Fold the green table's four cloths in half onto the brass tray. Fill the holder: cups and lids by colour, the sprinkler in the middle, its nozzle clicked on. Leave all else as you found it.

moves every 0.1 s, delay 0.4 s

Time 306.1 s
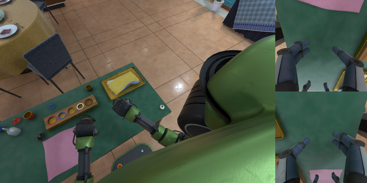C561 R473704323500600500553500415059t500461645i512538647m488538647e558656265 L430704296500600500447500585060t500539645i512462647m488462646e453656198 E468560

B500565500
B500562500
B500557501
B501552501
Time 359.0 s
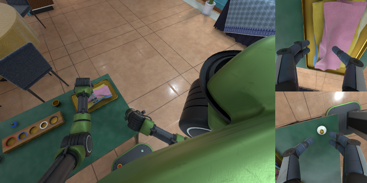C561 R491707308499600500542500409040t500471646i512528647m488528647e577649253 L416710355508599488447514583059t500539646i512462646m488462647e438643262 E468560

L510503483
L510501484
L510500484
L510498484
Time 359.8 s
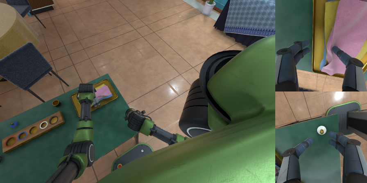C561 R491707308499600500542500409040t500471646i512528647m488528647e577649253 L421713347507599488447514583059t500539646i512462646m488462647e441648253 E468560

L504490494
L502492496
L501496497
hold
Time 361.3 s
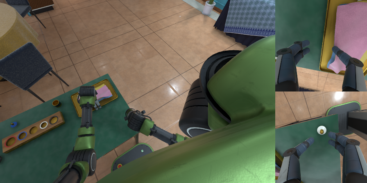C561 R491708308499600500542500409035t500474646i512525647m488525647e576649253 L425709340508599488447514583059t500539646i512462646m488462647e443651247 E468560

R501507499500502500500t500501500i500499500m500500501
R501507499500502500500t500502500i500498500m500498500
R500507499501502500500t500499500i500500501m500501500
R500507499501502500500
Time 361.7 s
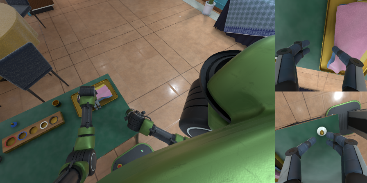C561 R491710308500600500540500408025t500478645i512521646m488520646e576649254 L425709340508599488447514583059t500539646i512462646m488462647e443651247 E468560

R500507499500502500500
R500506499
R500506499500502500500
R500507499
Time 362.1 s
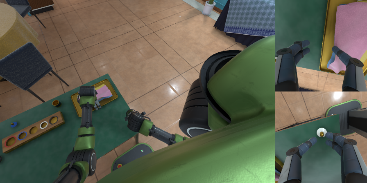C561 R492712308500600500538500407022t500480645i512520646m488519647e576649254 L425709340508599488447514583059t500539646i512462646m488462647e443651247 E468560

R501507499
R500507499
R500506499
R500507499
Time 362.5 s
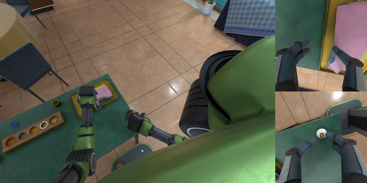C561 R492715308500600500536500407023t500479645i512520647m488519646e575650254 L425709340508599488447514583059t500539646i512462646m488462647e443651246 E468560

R500507499
R500507499
R500505499
hold
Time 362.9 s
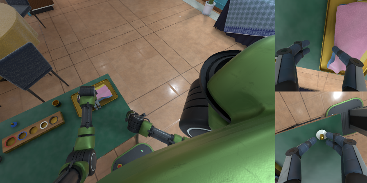C561 R492717308500600500535500406023t500479645i512520647m488519646e575650255 L425709340508599488447514583059t500539646i512462646m488462647e443651247 E468560

hold
hold
hold
R500500499
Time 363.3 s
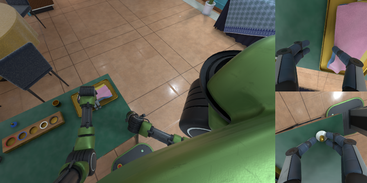C561 R492720308500600500535500406023t500479645i512520647m488519646e575650255 L425709340508599488447514583059t500539646i512462646m488462647e443651246 E468560

hold
R500501499
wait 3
Rt500504500i500494499m500496500
hold
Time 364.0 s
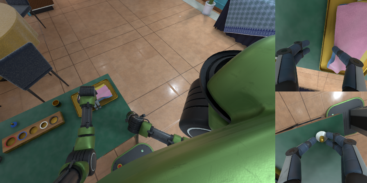C561 R492720308500600500535500406023t500479645i512520647m488519646e575650255 L425709340508599488447514583059t500539646i512462646m488462647e443651246 E468560

Ri500494500m500496501
Rt500504500i500495500m500495500
Ri500496500m500495500
Rt500504501i500495500m500494500
Rt500504501i500495500m500495500
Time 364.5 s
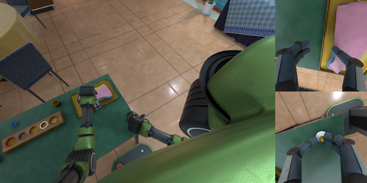C561 R492720308500600500535500406017t500482645i512516646m488517646e575650255 L425709340508599488447514583059t500539646i512462646m488462647e443651247 E468560

Rt500504500i500495500m500495500
Rt500499499i500494499m500493499
Rt500499499i500493499
Rt500505499i500496499m500497499
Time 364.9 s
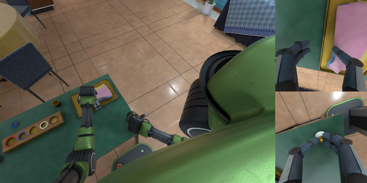C561 R492720308500600500535500406009t500486646i512512647m488512647e575650255 L425709340508599488447514583059t500539646i512462646m488462647e443651247 E468560

Rt500510497i500495497m500496497
R500501500t500514495i500492496m500493496
Rt500513495i500491496
Rt500509496m500496498
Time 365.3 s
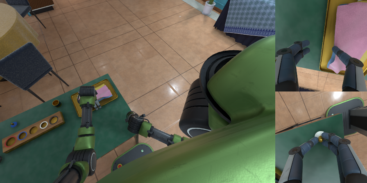C561 R492720308500600500535500406007t500485646i512509647m488507647e575650255 L425709340508599488447514583059t500539646i512462646m488462647e442651247 E468560

Rt500504499i500493498m500502501
hold
Ri500493497
hold
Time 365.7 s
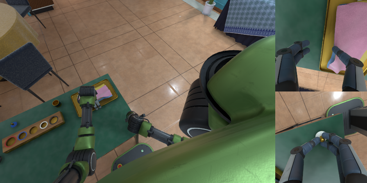C561 R492720308500600500535500406000t500490645i512510647m488504644e575650255 L425709340508599488447514583059t500539646i512462646m488462647e443651247 E468560

hold
hold
hold
R501499499
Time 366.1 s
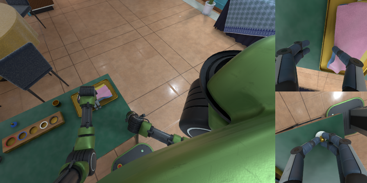C561 R492720308500600500535500406001t500489645i512510647m488504645e575650255 L425709340508599488447514583059t500539646i512462646m488462647e443651247 E468560

R501497499
R501494499t500506497i500492497m500501501
R500491499t500507497i500491497m500499500
R500489499m500498500
R500487499t500508497i500489496m500497499
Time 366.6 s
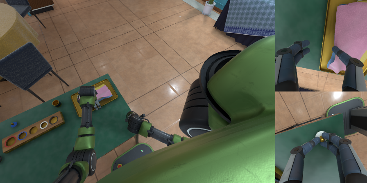C561 R492720308500600500535500406001t500489645i512510647m488504645e575650255 L425709340508599488447514583059t500539646i512462646m488462647e443651247 E468560

R500485499t500509496i500488495
R500484499
R499484499i500490496m500496498
R499486498
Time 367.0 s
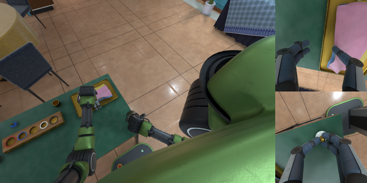C561 R492718308500600500535500406000t500490645i512510647m488504645e575650255 L425709340508599488447514583059t500539646i512462646m488462647e443651246 E468560

hold
R500495499
hold
hold
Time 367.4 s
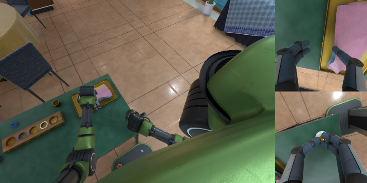C561 R492713308500600500535500406000t500491645i512509647m488504645e576649254 L425709340508599488447514583059t500539646i512462646m488462647e443651247 E468560

hold
R498495502 L494491497501499500500t500503500i500497500m500497500
R496489506 L486482495501497501500
R492482510 L476470493502494501500
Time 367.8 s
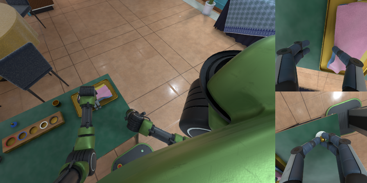C561 R492710308500600500535500406000t500491644i512509647m488504645e576649255 L425709340508599488447514583059t500539646i512462646m488462647e443651246 E468560

R490478513 L467463492502492502500
R489477516 L460463490503491502500
R489479517 L453469488503490502500
R489484517 L449477487502490502500
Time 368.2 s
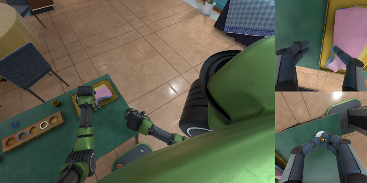C561 R491708309500600500535500406000t500491644i512509647m488504645e575650254 L423705340507599489445513582064t500541646i512460646m488460647e442651246 E468560

R489488516 L446484487502491502500
R489491516 L444488487501491502500
R490492515 L443491487501492502500
R491493514 L443492488501492502500
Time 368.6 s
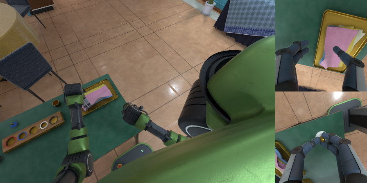C561 R487701315500600500535500406000t500491644i512509647m488504645e569652255 L409694337506600493436509576065t500541646i512459646m488460647e439652244 E468560

R492494513 L443494488501492502500
R492495512 L443494488501492503500
R492495512 L442494488502492503500
R493496511 L443495487502492502500
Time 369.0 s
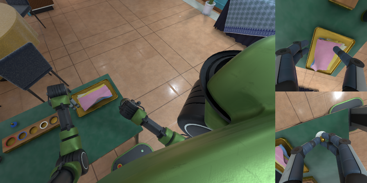C561 R484698320500600500535500406000t500491644i512509647m488504645e562654257 L390690333505600496429507570065t500541646i512459646m488460647e434651245 E468560

R494496510 L442496488502492502500
R495497509 L443497488501493502500
R495497508 L443497489501493502500
R496498507 L447498489501494502500
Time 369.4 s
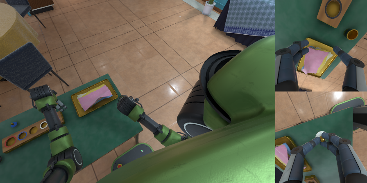C561 R481697325500600500535500406000t500491644i512509647m488504645e558656259 L371689329503600497422504563065t500541646i512459646m488460647e428649246 E468560

R496499506 L452498490501494502500
R497499504 L462498492501495502500
R499499502 L474499494
L486499496
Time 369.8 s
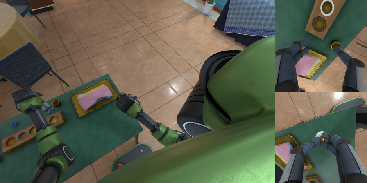C561 R479696328500600500535500406000t500491644i512509647m488504645e554656261 L351688325502600499417502556065t500541646i512459646m488460647e419645248 E468560

R501500500
hold
hold
hold
